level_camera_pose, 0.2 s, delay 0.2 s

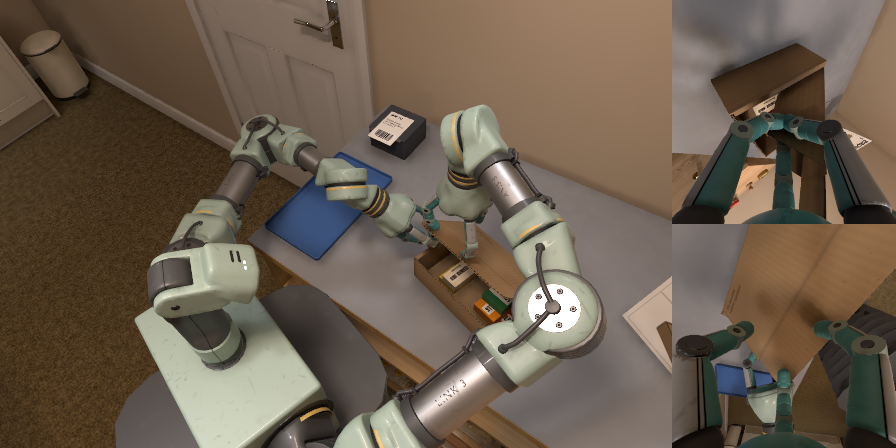R 131 739 523, 0 100 0, -82 0 -58, 77, tips 0 -46 147, 40 23 147, -40 23 147. L 90 853 594, 69 72 -7, 45 -34 83, 0, tips 0 5 144, 5 -3 145, -11 -7 149. Base. Camera 978, -11 79 60, 99 14 0
R533685381500600500418500442077t500500500i500500500m500500500 L523713398569572493545466583000t500500500i500500500m500500500 B500500500

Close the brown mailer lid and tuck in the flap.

R533685381500600500418500442078i500501500m500501499 L523714399569572492545466583070t500540503i534480502m469483498
